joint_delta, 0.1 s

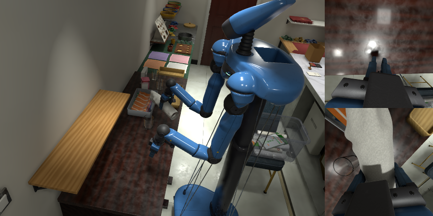R joints 28 -2 123 -5 -111 22, 383 -394 157, 11 -14 -98, -78 -62 1, 78. L joints -12 0 116 4 -101 -4, 464 115 140, 24 -13 -96, -31 -95 5, 17. Torso joints 839. Base. Camera 478 1200 1247, -4 -82 -57, -100 0 7

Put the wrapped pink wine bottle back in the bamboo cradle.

R498500508499494501490 L502498501501501499500 B499494489
